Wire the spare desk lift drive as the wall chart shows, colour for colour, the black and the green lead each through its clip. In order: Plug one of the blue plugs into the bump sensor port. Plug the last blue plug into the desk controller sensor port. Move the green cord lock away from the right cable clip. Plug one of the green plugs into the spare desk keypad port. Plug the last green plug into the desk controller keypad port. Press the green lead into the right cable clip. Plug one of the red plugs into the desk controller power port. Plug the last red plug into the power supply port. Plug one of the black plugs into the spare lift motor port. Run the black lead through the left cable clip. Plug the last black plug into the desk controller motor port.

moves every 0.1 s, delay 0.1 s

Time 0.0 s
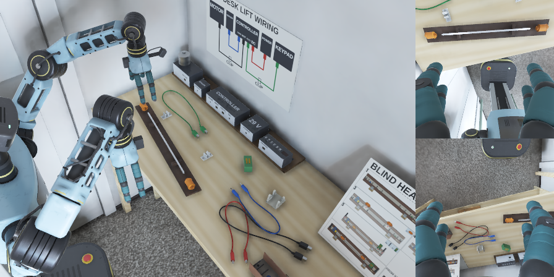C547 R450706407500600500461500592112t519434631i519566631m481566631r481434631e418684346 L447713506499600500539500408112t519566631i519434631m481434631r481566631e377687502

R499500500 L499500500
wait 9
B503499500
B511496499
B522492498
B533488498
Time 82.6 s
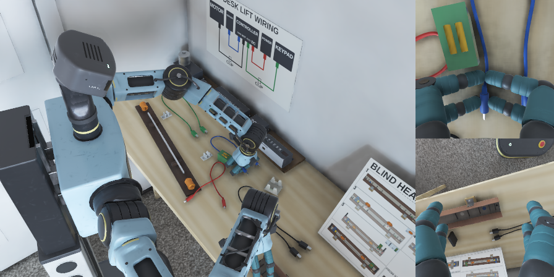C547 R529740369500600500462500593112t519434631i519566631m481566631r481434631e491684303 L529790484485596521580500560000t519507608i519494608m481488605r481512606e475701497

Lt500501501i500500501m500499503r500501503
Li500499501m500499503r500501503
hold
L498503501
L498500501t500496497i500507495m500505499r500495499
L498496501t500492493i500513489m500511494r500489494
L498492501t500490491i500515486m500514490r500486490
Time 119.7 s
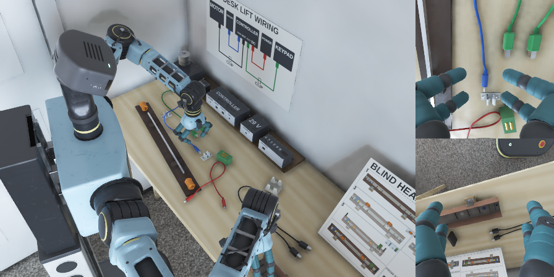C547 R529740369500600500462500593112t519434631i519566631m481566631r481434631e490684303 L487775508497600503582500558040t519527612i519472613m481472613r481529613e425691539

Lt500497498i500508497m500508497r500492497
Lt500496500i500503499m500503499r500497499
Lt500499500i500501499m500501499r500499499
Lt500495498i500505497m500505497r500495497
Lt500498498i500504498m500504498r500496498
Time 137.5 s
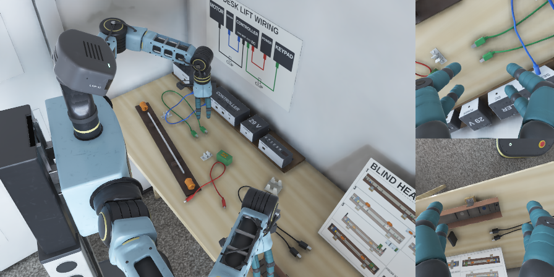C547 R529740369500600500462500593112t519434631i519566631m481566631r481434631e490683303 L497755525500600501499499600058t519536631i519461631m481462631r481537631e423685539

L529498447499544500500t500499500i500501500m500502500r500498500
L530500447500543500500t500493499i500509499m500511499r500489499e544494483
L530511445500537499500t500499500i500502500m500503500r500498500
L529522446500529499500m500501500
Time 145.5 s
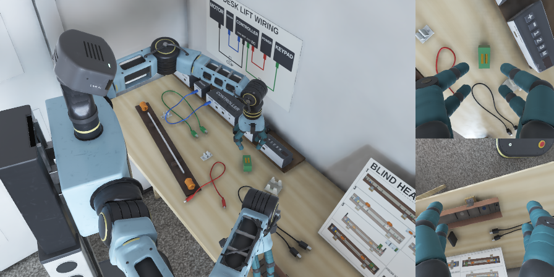C547 R529740369500600500462500593112t519434631i519566631m481566631r481434631e490684303 L537756483501600500600499502042t519529631i519471631m481471631r481529631e467687513

hold
hold
hold
hold
B502502505
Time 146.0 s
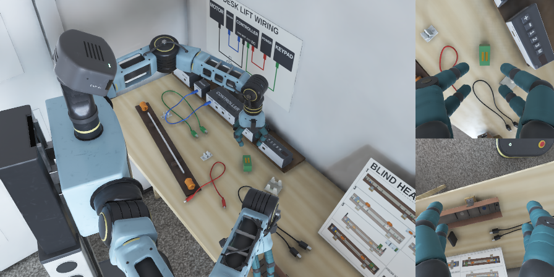C547 R529740369500600500462500593112t519434631i519566631m481566631r481434631e490684303 L536752483500600500600500502042t519529631i519471631m481471631r481529631e466685513

B509507518
B517515536
B524522552
B528527562
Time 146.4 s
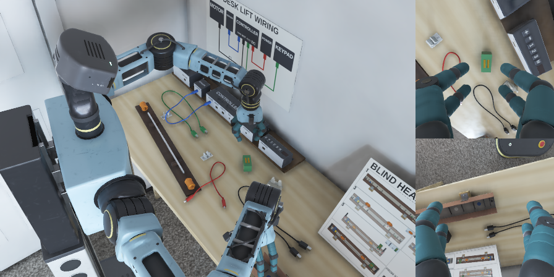C547 R533740377500600501458499591112t519434631i519566631m481566631r481434631e498683311 L534751492500600501600500507042t519529631i519471631m481471631r481529631e463686519

B530527563
B527524556
B520518543
B510510524
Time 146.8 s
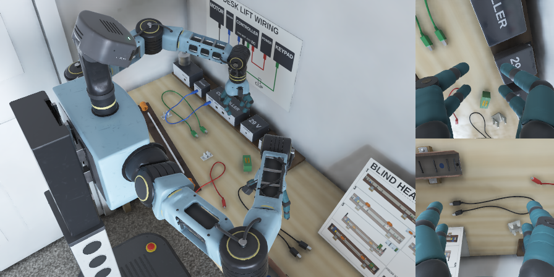C547 R544740415500600499443500582112t519434631i519566631m481566631r481434631e520684341 L525752528500600499597500524042t519529631i519471631m481471631r481529631e450685540

hold
hold
hold
hold
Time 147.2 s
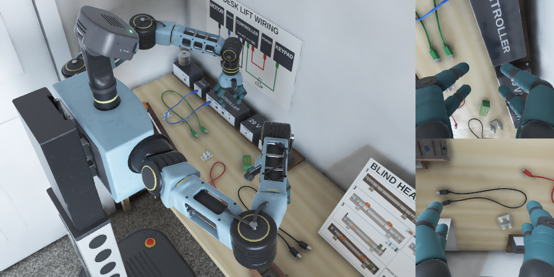C547 R544740423500600500439500580112t519434631i519566631m481566631r481434631e524684348 L521752534500600500596500528042t519529631i519471631m481471631r481529631e446685545

hold
hold
hold
hold
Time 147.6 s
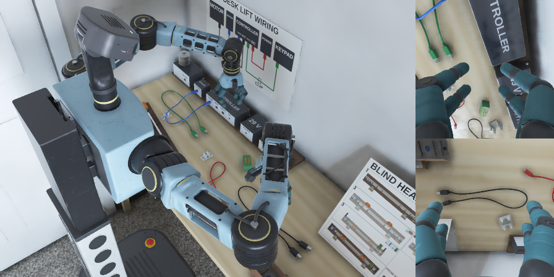C547 R545740422500600500440500580112t519434631i519566631m481566631r481434631e524684348 L522752534500600500596500528042t519529631i519471631m481471631r481529631e446685544

hold
hold
hold
hold
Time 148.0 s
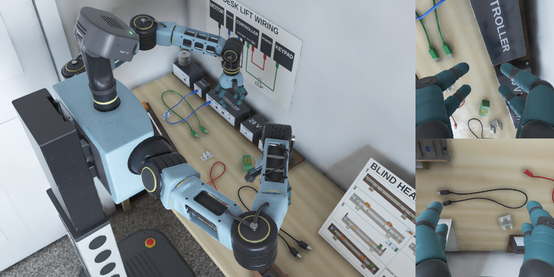C547 R545740422500600500440500580112t519434631i519566631m481566631r481434631e524684348 L522752534500600500596500528042t519529631i519471631m481471631r481529631e446685544

hold
R498499499501501500500
R498500498501502500500e498500498
R498500497501503501500e497501496
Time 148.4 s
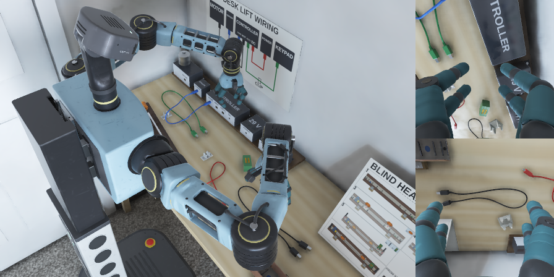C547 R545740422500600500440500580112t519434631i519566631m481566631r481434631e524684348 L522752534500600500596500528042t519529631i519471631m481471631r481529631e446685544

R498501497502504501500e497501498
R497501498502505502500
R496502499503505502500e497507497
R495502500503505503500e497508497
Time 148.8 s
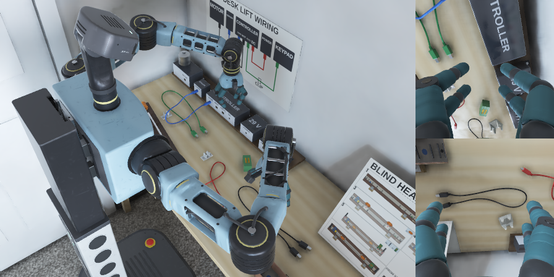C547 R544741421498600502443497582112t519434631i519566631m481566631r481434631e523686347 L522752534500600500596500528042t519529631i519471631m481471631r481529631e446685544

R494502503504504503500e498509497
R492503506505504503500
R490503509505503503500
R489502512505502503500
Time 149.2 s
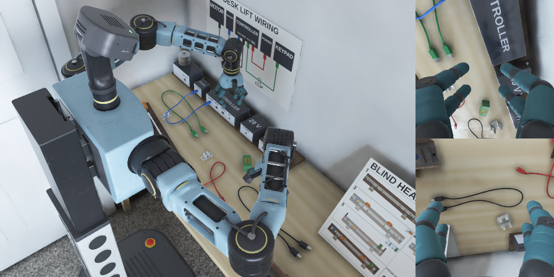C547 R543741423495600507448492585112t519434631i519566631m481566631r481434631e522689346 L522752534500600500596500528042t519529631i519471631m481471631r481529631e446685544

R488502514505500504500e505513505 Le500501498
R487501517504499504500e508512508 Le501502498
R486501519503498503500e511511511 Le501505498
R486498521502497502500e514508513
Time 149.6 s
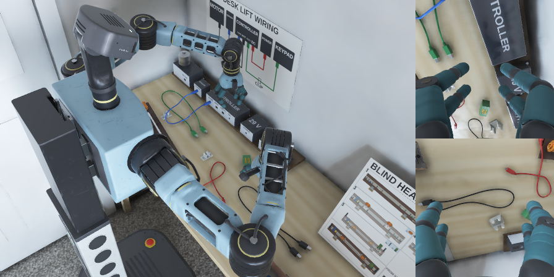C547 R539743427491599512449486585112t519434631i519566631m481566631r481434631e523693347 L522752534500600500596500528042t519529631i519471631m481471631r481529631e446685544

R486498521501496501500e515504514
R487497519500495500500e515500515
R488497516499495499500e515496517
R490496513498495498500e514493515
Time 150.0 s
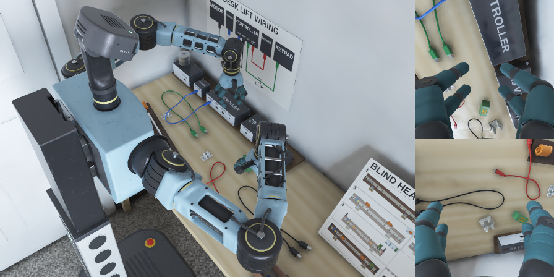C547 R536742433490599512445484582112t519434631i519566631m481566631r481434631e527695351 L522752534500600500596500528042t519529631i519471631m481471631r481529631e446685544

R492496510497495497500e513490515
R495496508496496496500e511487514 Le500500499
R497496505495497495500e509485513 Le501500499
R499497502495498495500e507485511
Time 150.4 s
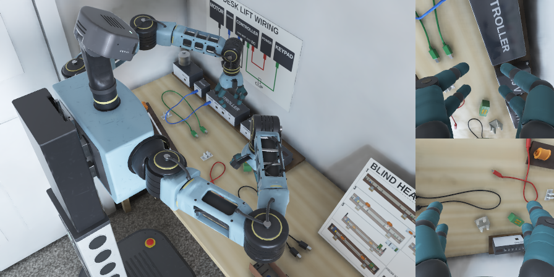C547 R533741437492599508441489580112t519434631i519566631m481566631r481434631e531692355 L522752534500600500596500528042t519529631i519471631m481471631r481529631e446685544

R500496500495499495500e505484508
R501497498495499496500e504484507
R501497498496500496500
R501497497496500497500
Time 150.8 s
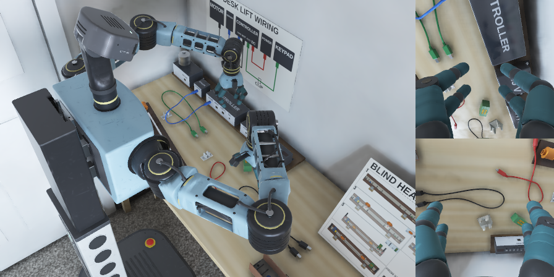C547 R534740437497600503439496579112t519434631i519566631m481566631r481434631e533687358 L522752534500600500596500528042t519529631i519471631m481471631r481529631e446685544

Re502493505
R500498498498500498500
hold
hold
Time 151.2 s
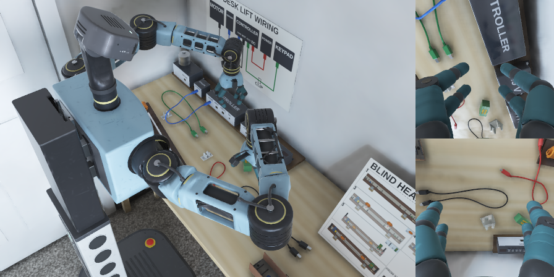C547 R535740436499600500439499579112t519434631i519566631m481566631r481434631e533685359 L522752534500600500596500528042t519529631i519471631m481471631r481529631e446685544

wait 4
R498499501
hold
hold
hold
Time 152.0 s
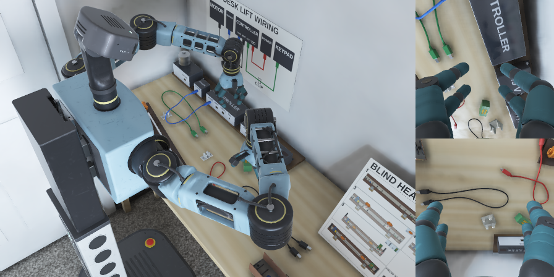C547 R535740436500600500439500579112t519434631i519566631m481566631r481434631e533684359 L522752534500600500596500528042t519529631i519471631m481471631r481529631e446685544

Rt500502500i500498500m500498500r500502500 L488502497500496500500t500498500i500503500m500502500r500498500
Rt500512500i500488500m500488500r500512500 L477504493500492500500t500491500i500508500m500508500r500492500
L462508488500486500500t500497500i500506499m500506499r500494499
Rt500511500i500489500m500489500r500511500 L451510485500482500500t500497500i500504500m500504500r500496500
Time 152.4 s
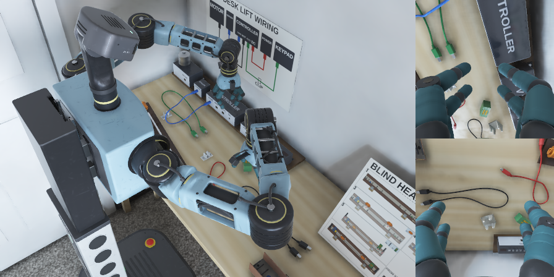C547 R535740436500600500439500579109t519438631i519563632m481563632r481437632e533684360 L519752533500600500595500531037t519526631i519473631m481473631r481527631e444685546

Rt500511499i500490499m500490499r500510499 L443514483500480500500t500496500i500505500m500505500r500495500
Rt500511500i500489500m500489500r500511500 L441517481499480500500
Rt500511500i500489500m500489500r500511500 L443525482499484501500t500496500i500504500m500505500r500496500
Rt500512500i500488500m500488500r500512500 L448531483499489501500i500505499m500504499r500496499
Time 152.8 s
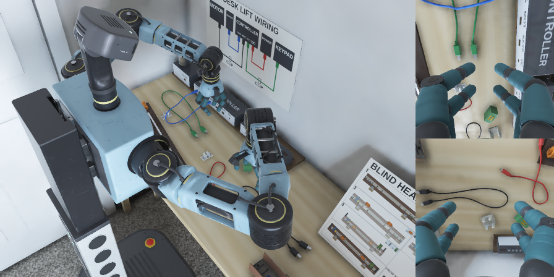C547 R534740436500600500439500579076t519455631i519547631m481547631r481453631e533684360 L502757528501600501586499551024t519520631i519480631m481480631r481520631e433684552

Rt500512500i500489500m500489500r500511500 L457533486499494501500t500494498i500511497m500510497r500490497
Rt500512500i500489500m500489500r500511500 L466530489t500498499i500503499m500503499r500497499
R499500500t500512500i500488500m500488500r500512500 L478521493t500495499i500507498m500508498r500493498
Rt500511500i500488500m500488500r500512500 Lt500502502i500495502m500496502r500504502
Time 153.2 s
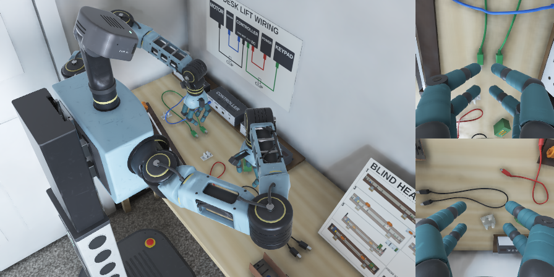C547 R534740436500600500439500579049t519469631i519535631m481535631r481466631e533684360 L489767524501600500582499558014t519516630i519487630m481486629r481514629e424687556

Rt500505500i500489500m500489500r500511500
Rt500503500i500494500m500494500r500506500 L498501499t500503501
Rt500503499i500496499m500496499r500504499
Rt500509498i500489497m500489497r500511497 Li500499500
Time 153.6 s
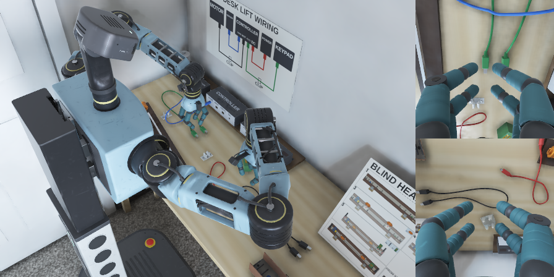C547 R534740436500600500439500579030t519477631i519524631m481524631r481477631e533684360 L487769523500600500582500558019t519518631i519483631m481483631r481517631e423689556

Rt500501500i500499500m500499500r500501500 L500501499m500499500
L503506495
Rt500496501 L506513491
L511523484
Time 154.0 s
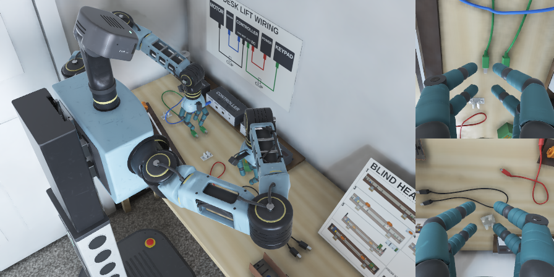C547 R534740436500600500439500579025t519479631i519521631m481521631r481479631e533684360 L488769522500600500582500558020t519518631i519482631m481482631r481518631e423689556

L515530480
L513532481
L510529486500501499500
L505524492
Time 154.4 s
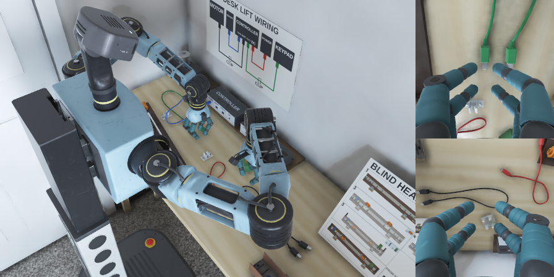C547 R535740436500600500439500579027t519478631i519522631m481522631r481478631e533684360 L492778517499600500582501557020t519518631i519482631m481482631r481518631e431693554

L501520496
L499514498
hold
hold
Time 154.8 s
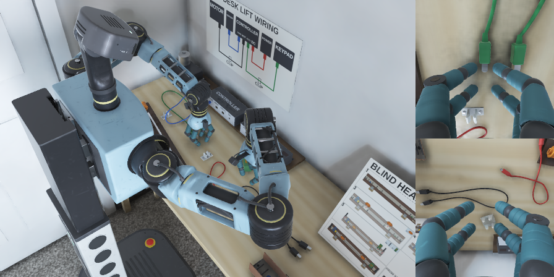C547 R534740436500600500439500579027t519478631i519522631m481522631r481478631e533684360 L493784515500600500582500557020t519518631i519482631m481482631r481518631e433697552

hold
L499501500500500500500t500495500i500505500m500505500r500495500
hold
Lt500495500r500495500
Lt500495500i500505500m500505500r500495500
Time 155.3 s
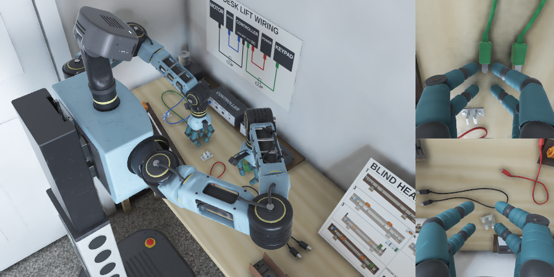C547 R534740436500600500439500579027t519478631i519522631m481522631r481478631e533684360 L493785515500600500582500557014t519515631i519485631m481485631r481515631e434697552

Lt500495500i500505500m500505500r500495500
Lt500495500i500505500m500505500r500495500
Lt500499500i500502500m500505500r500495500
Li500500499m500505500r500495500
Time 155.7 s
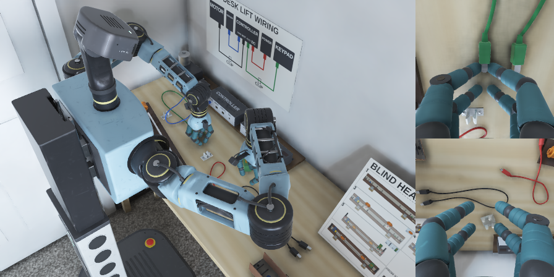C547 R534740436500600500439500579027t519478631i519522631m481522631r481478631e533684360 L493784515500600500582500557006t519510631i519489631m481490631r481510631e434697552

Lt500498500i500502500m500503500
L499501500t500489495i500515493m500513493r500487493
Lt500481490i500529484m500525484r500475484
Lt500476485i500536475m500532475r500468475
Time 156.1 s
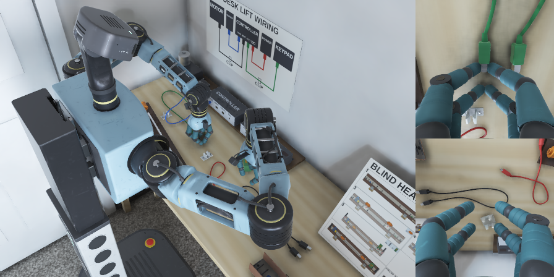C547 R534740436500600500439500579027t519478631i519522631m481522631r481478631e533684360 L493784515500600500582500557004t518509631i519489631m481494631r481506631e434697552

Lt500477486
Lt500478487m500531477r500469477
Li500535476
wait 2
L499494500e501494500
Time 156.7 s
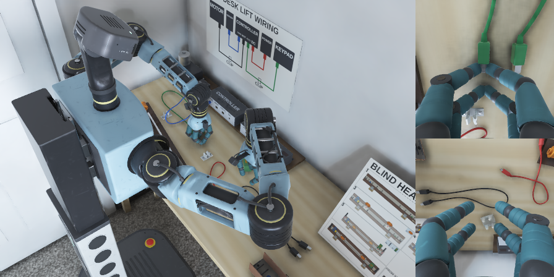C547 R534740436500600500439500579027t519478631i519522631m481522631r481478631e533684360 L493785515500600500582500557001t518507630i519490631m481495630r481505630e434697552

L499487500
L499473500
L499461500
L500451499499498501500
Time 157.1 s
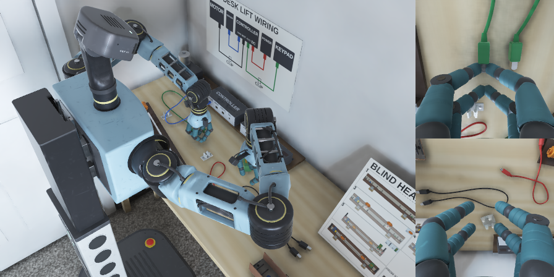C547 R535740436500600500439500579027t519478631i519522631m481522631r481478631e533684360 L493782515500600500582500557001t518507630i519490631m481495630r481505630e433695552

R498499501501500501500 L503447498498495503500
R493497509503502504500 L509448494494487507500
R487495519507504508500 L515454491490479512500
R479493532512507512500 L519463487486472515500i500536475
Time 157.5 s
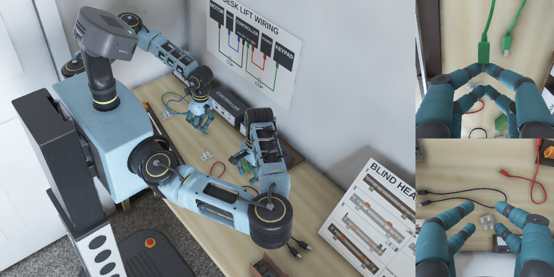C547 R534740437498600501440498580027t519478631i519522631m481522631r481478631e533684360 L494764515497600497578504563001t518507630i519490631m481495630r481505630e432689553

R472491542516509516500e506495512 L522472486483470515500
R467489549519511519500 L522480485481468514500
R464488552521512520500 L522484485480468512500
R463487553522513520500 L521487485479468510500e510510494
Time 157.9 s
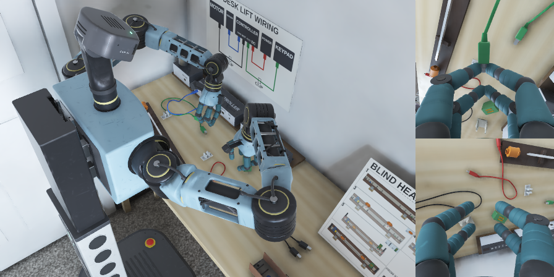C547 R525737450483597518450476583028t519478631i519522631m481522631r481478631e535683363 L501756510485596476551528581001t518507630i519490631m481495630r481505630e438688550

R463488553523513520500 L522488485479468508500
R463488553523514519500 L522488485478468506500
R464491552523514518500 L522488484477467505500
R467498549520512515500 L521489485477467502500
